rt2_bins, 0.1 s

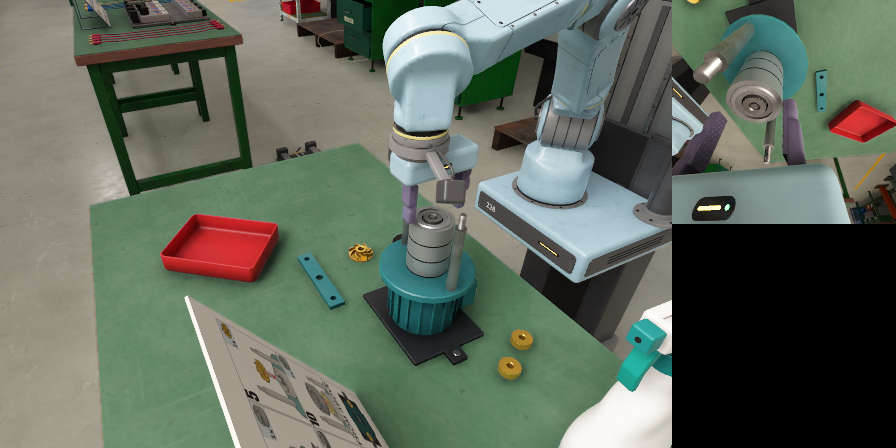R 610 225 1032, -1 0 -100, 100 1 -1, 66. Camera 901 626 1364, -33 -74 -58, -90 43 -2

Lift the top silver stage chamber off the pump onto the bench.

0 127 128 123 128 128 128 22
